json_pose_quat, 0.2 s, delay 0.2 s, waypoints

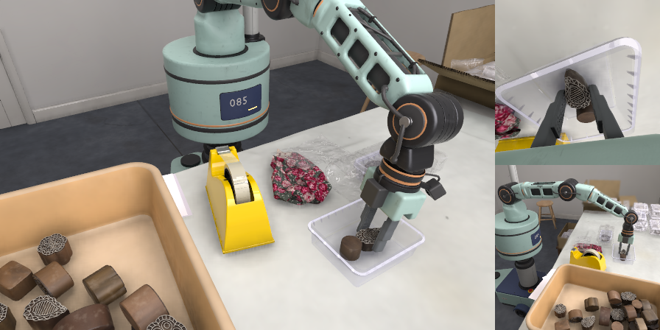R 780 -106 8, -3 -20 -98, 98 -18 0, 33. Camera 1057 -501 473, -71 41 -57, 51 86 -1
{"arm": {"position": [0.780, -0.106, 0.008], "rotation": [0.068, 0.762, 0.639, -0.079], "gripper": 0.033}}

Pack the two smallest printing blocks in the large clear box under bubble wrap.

{"arm": {"rotation": [0.069, 0.763, 0.638, -0.078], "gripper": 0.044}}
